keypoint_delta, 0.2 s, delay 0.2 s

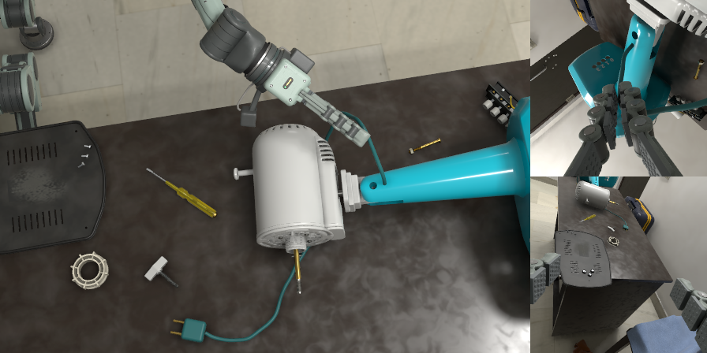R -849 1013 459, 91 31 -26, -20 -21 -96, 116. L 92 1142 455, 78 42 -47, -14 84 53, 5. Camera 1976, -4 95 32, 100 4 0

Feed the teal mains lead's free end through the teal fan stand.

L500505500502494495500502500
